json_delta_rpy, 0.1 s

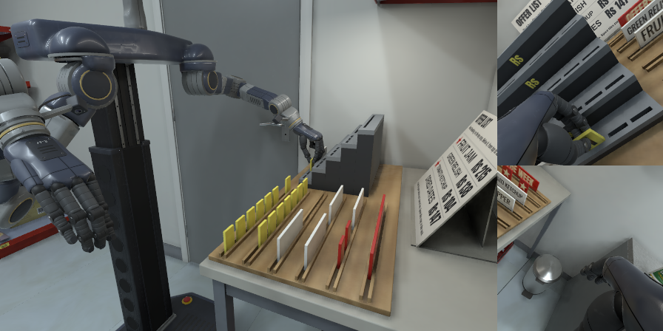R 320 -422 176, 0 0 -100, 100 0 0, 96, tips 15 -12 123, 21 106 124, 4 106 125, -13 107 122, -28 104 102. L 444 376 82, 10 2 -99, -99 2 -10, 2, tips 15 -39 124, 24 -55 125, 7 -55 126, -10 -42 56, -22 -42 51. Base. Camera 729 -638 378, -46 84 -29, 88 47 -3

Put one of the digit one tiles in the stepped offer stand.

{"left": {"position": {"x": 0.0, "y": -0.3, "z": 0.6}, "grip": 0.00, "thumb": {"thumb_x": -0.4, "thumb_y": 4.4, "thumb_z": 1.4}, "index": {"index_x": 0.7, "index_y": -1.2, "index_z": 0.2}, "middle": {"middle_x": 0.3, "middle_y": -1.9, "middle_z": 0.8}, "ring": {"ring_x": 0.3, "ring_y": -1.1, "ring_z": -0.2}}}
